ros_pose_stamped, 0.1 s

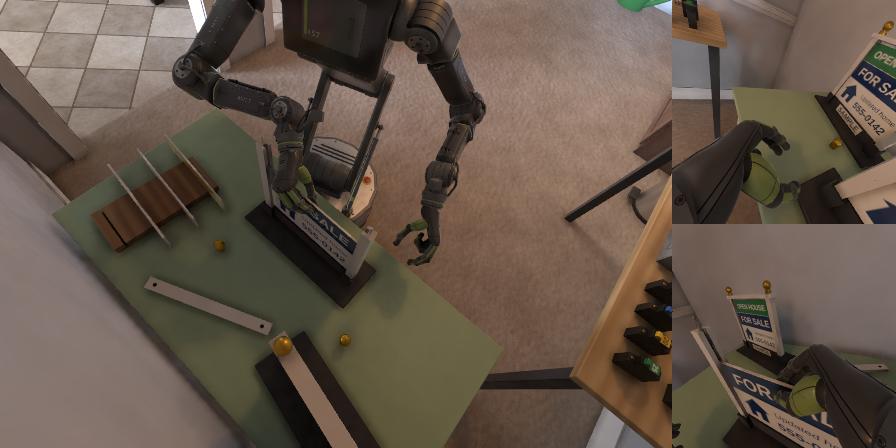R 504 135 241, 23 71 -67, 97 -17 15, 0, tips 15 38 124, 21 54 125, 4 51 124, -13 46 120, -28 51 109. L 457 393 116, 67 -47 -57, -48 -86 14, 47, tips 15 -16 124, 24 -78 126, 6 -78 125, -10 -40 66, -21 -39 59. Base. Camera 867 275 961, -43 -9 -90, -38 92 10
right_pose: {position: {x: 0.5042, y: 0.1355, z: 0.2411}, orientation: {x: -0.681, y: -0.609, z: -0.351, w: 0.207}}
right_gripper: {position: 0.0000}
right_thumb: {thumb_x: 0.0149, thumb_y: 0.0379, thumb_z: 0.1243}
right_index: {index_x: 0.0210, index_y: 0.0538, index_z: 0.1248}
right_middle: {middle_x: 0.0040, middle_y: 0.0512, middle_z: 0.1244}
right_ring: {ring_x: -0.0127, ring_y: 0.0465, ring_z: 0.1196}
right_little: {little_x: -0.0279, little_y: 0.0510, little_z: 0.1093}
left_pose: {position: {x: 0.4565, y: 0.3929, z: 0.1158}, orientation: {x: 0.866, y: -0.193, z: 0.427, w: 0.176}}
left_gripper: {position: 0.0466}
left_thumb: {thumb_x: 0.0148, thumb_y: -0.0161, thumb_z: 0.1241}
left_index: {index_x: 0.0235, index_y: -0.0778, index_z: 0.1258}
left_middle: {middle_x: 0.0063, middle_y: -0.0775, middle_z: 0.1255}
left_ring: {ring_x: -0.0099, ring_y: -0.0401, ring_z: 0.0659}
left_little: {little_x: -0.0210, little_y: -0.0392, little_z: 0.0595}
base: {forward: 0.0000, left: 0.0000, turn_left: 0.000}

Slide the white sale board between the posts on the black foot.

right_pose: {position: {x: 0.5036, y: 0.1348, z: 0.2376}, orientation: {x: -0.682, y: -0.608, z: -0.351, w: 0.207}}
right_gripper: {position: 0.0005}
right_thumb: {thumb_x: 0.0129, thumb_y: 0.0622, thumb_z: 0.1133}
right_index: {index_x: 0.0203, index_y: 0.0404, index_z: 0.1189}
right_middle: {middle_x: 0.0042, middle_y: 0.0482, middle_z: 0.1231}
right_ring: {ring_x: -0.0111, ring_y: 0.0405, ring_z: 0.1164}
right_little: {little_x: -0.0278, little_y: 0.0509, little_z: 0.1092}
left_pose: {position: {x: 0.4564, y: 0.3930, z: 0.1162}, orientation: {x: 0.866, y: -0.193, z: 0.427, w: 0.176}}
left_thumb: {thumb_x: 0.0147, thumb_y: -0.0162, thumb_z: 0.1241}
left_index: {index_x: 0.0239, index_y: -0.0786, index_z: 0.1253}
left_middle: {middle_x: 0.0063, middle_y: -0.0784, middle_z: 0.1250}
left_ring: {ring_x: -0.0099, ring_y: -0.0406, ring_z: 0.0657}
left_little: {little_x: -0.0213, little_y: -0.0392, little_z: 0.0588}
base: {forward: -0.0001, left: 0.0002, turn_left: 0.000}
